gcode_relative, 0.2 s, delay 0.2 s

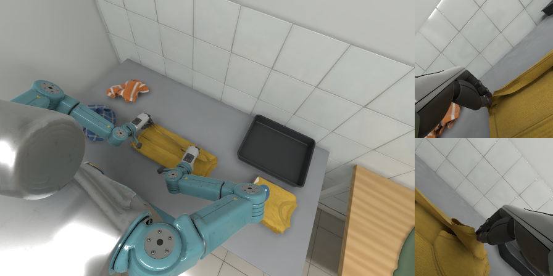R 426 -129 866, 45 0 -89, 89 0 45, 0, tips 14 44 124, 22 51 126, 5 43 123. L 488 172 821, 45 0 -89, -89 0 -45, 0, tips 14 -38 125, 22 -50 126, 3 -49 125. Base. Camera 107 -290 1692, 45 16 -88, 45 -89 7

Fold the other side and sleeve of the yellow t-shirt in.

T1 G91 G1 X-13.3 Y0.7 Z-11.3 A0.2 B-2.6 C0.2 S0.0
T2 G91 G1 X-5.1 Y0.5 Z-1.7 A-0.3 B-2.0 C0.0 S0.0
